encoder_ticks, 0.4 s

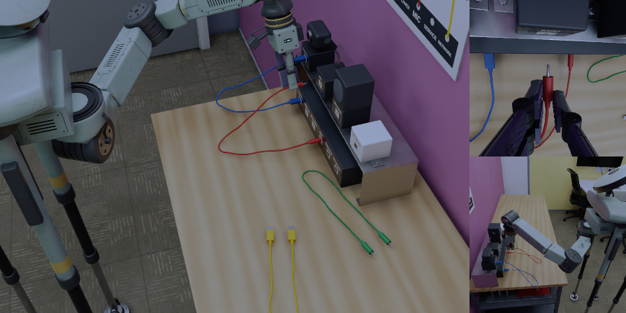R joints -62 100 66 93 69 98 140, 735 65 164, 10 -27 -96, 3 -96 28, 11. Torso joints 579. Base. Camera 388 -1043 1081, 12 69 -71, 97 -23 -6
1346,3184,2803,3103,2831,3168,3637,11,579,0,0,2048

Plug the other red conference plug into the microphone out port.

1375,3175,2820,3064,2859,3159,3655,0,579,0,0,2048
